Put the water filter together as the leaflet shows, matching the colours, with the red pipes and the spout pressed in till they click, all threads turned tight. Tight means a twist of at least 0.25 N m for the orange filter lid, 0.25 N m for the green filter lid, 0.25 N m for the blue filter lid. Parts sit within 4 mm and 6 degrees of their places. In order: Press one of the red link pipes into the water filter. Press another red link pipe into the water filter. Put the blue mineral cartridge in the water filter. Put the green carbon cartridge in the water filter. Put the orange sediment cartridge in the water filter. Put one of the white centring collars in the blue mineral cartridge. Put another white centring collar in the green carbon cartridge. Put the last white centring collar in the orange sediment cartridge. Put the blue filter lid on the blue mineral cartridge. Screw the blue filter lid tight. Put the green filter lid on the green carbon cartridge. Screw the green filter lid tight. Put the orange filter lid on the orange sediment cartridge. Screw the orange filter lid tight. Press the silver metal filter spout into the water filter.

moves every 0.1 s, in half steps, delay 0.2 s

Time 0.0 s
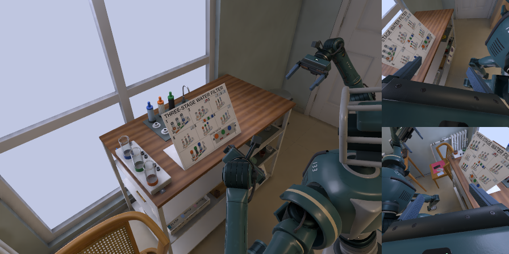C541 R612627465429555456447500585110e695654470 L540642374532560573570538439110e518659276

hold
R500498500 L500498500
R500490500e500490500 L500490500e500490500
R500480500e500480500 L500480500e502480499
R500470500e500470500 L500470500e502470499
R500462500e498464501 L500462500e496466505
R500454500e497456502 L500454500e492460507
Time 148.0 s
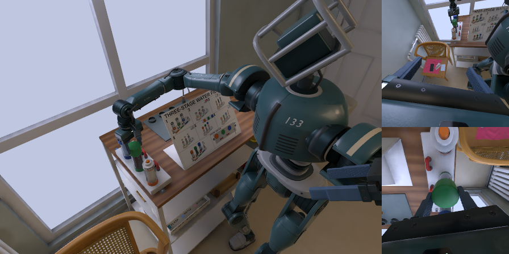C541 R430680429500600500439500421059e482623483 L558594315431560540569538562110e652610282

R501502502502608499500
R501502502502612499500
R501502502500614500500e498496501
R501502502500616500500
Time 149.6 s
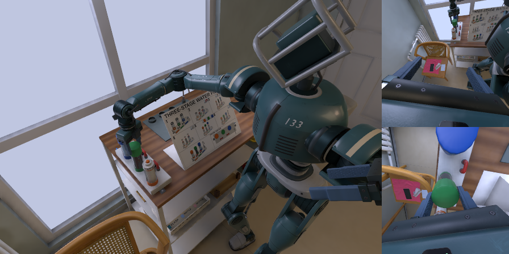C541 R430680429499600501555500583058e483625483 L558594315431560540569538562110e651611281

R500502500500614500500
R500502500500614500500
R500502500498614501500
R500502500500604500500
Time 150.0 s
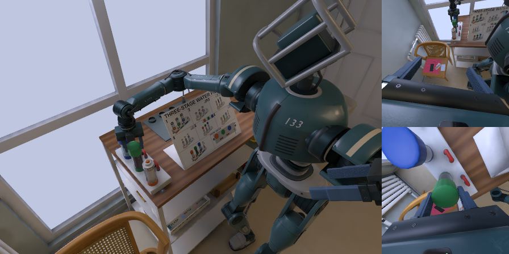C541 R430680429500600501599500516058e482625483 L558594315431560540569538562110e651611282

R500502500500568500500
R500502500500526500500
hold
hold
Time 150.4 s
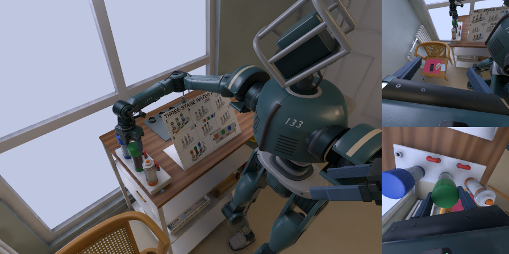C541 R430680429500600501590500457058e482626482 L558594315431560540569538562110e651611282

R500502500500500500511
hold
hold
hold
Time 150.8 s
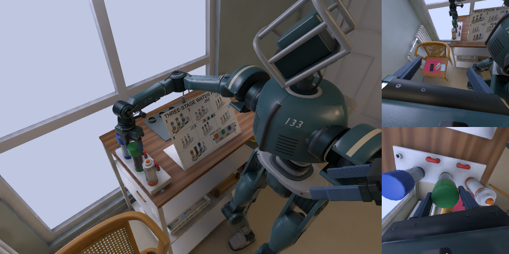C541 R430681429500600501590500456067e482626482 L558594315431560540569538562110e651611282

R500498500500492500500
R500498500500454500500
R500498500500414500500
R500498500498392501500
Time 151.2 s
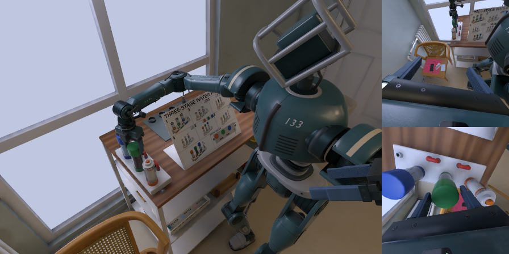C541 R430680429500600501592500461069e482626482 L558594315431560540569538562110e651611282

R500500500498386501500
R500500500500388500500e498488501
R500500500500386500500
R500498500501386502500
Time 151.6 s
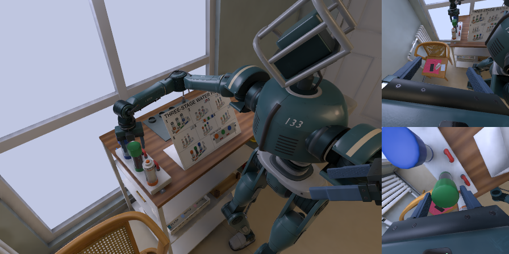C541 R430680429500600500593500537069e483626483 L558594315431560540569538562110e651611282

R503502501500388500500
R500502500500386500500
R500500500500386500500
R500500500500388500500
